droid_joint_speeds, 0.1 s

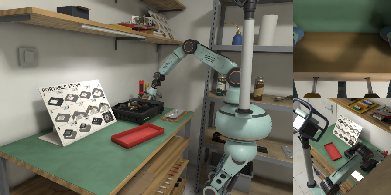R joints 7 51 83 16 15 -83, 683 -75 39, 44 1 -90, 43 87 22, 134, tips 0 -75 147, 65 37 147, -65 37 147. Torso joints 314. Base. Camera -98 1374 443, 46 -86 -22, -88 -48 4

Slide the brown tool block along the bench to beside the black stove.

[-0.03, 0.05, -0.26, -0.46, 0.44, 0.48, 0.05, 0.000, 0.000, 0.000, 0.000, 0.000, 0.000, 0.000, 0.000, 0.000, 0.000, 0.000, 0.000, 0.00]
